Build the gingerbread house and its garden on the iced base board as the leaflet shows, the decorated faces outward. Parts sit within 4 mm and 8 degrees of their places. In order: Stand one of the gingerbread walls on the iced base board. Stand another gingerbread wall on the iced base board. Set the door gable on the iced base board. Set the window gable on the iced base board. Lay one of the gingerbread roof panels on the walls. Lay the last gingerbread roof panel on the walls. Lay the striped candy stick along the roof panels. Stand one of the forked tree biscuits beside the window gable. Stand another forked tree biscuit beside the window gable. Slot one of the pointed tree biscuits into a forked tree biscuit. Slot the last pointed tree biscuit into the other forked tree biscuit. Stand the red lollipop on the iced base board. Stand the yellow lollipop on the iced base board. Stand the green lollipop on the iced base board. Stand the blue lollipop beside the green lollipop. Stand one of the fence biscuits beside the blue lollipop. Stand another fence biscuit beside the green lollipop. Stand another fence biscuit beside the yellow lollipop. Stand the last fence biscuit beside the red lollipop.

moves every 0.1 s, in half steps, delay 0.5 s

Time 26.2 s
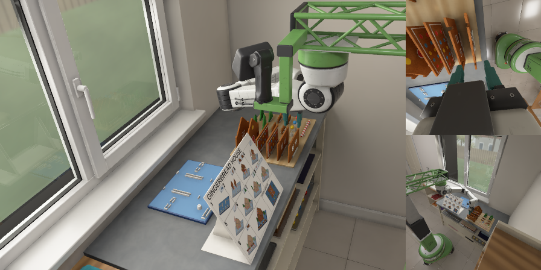C533 R577728611500600499589500455044e509661566

hold
hold
hold
hold
R502498501
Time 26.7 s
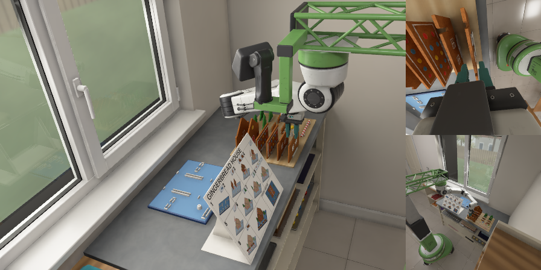C533 R577740611500600500589500455026e511667564

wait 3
R500522500
R501542498
R501546498e509518500
R502534501502500501500
R500518500
R501506498
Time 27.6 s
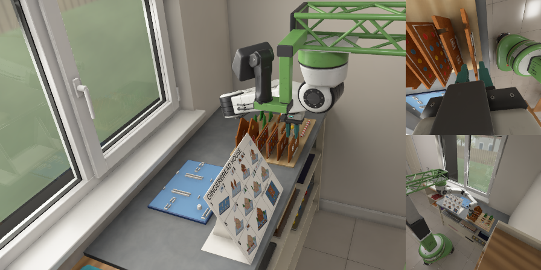C533 R578740611500600500589500455026e511668564

hold
R500500500500500500474
hold
hold
hold
